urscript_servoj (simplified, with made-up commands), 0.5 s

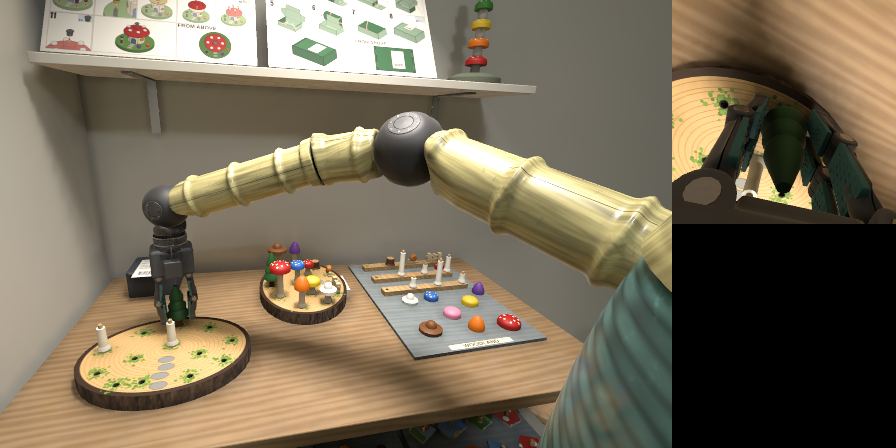R joints 107 -9 56 57 -54 -71 55, 850 251 70, 0 0 -100, 0 -100 0, 42. Torso joints 597. Base. Camera 99 239 480, 86 -42 -29, -42 -90 4
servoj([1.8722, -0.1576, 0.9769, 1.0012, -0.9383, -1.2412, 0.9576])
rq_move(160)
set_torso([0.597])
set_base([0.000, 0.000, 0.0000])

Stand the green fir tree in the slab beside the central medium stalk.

servoj([1.8711, -0.1584, 0.9743, 1.0020, -0.9388, -1.2385, 0.9583])
rq_move(126)
set_base([0.000, 0.000, -0.0001])
